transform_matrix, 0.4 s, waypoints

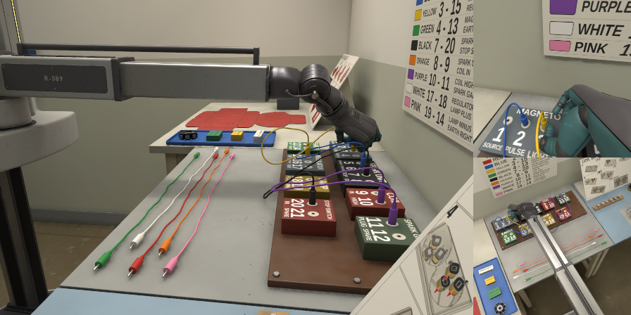R 950 163 62, 0 56 -83, 99 -13 -9, 6, tips 18 29 104, 18 66 105, 7 35 81, -8 31 72, -18 31 65. Base. Camera 829 -762 314, -19 93 -30, 98 20 -2
matrix: 0.153 0.988 -0.002 0.950 0.817 -0.125 0.564 0.163 0.557 -0.088 -0.826 0.062; gripper: 0.006; thumb: 0.018 0.029 0.104; index: 0.018 0.066 0.105; middle: 0.007 0.035 0.081; ring: -0.008 0.031 0.072; little: -0.018 0.031 0.065
base: 0.000 0.000 0.000

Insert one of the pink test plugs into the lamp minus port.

matrix: 0.148 0.989 0.003 0.946 0.818 -0.124 0.561 0.108 0.556 -0.080 -0.828 0.113; gripper: 0.005; thumb: 0.018 0.030 0.104; index: 0.017 0.066 0.105; middle: 0.007 0.036 0.085; ring: -0.009 0.032 0.076; little: -0.018 0.033 0.068
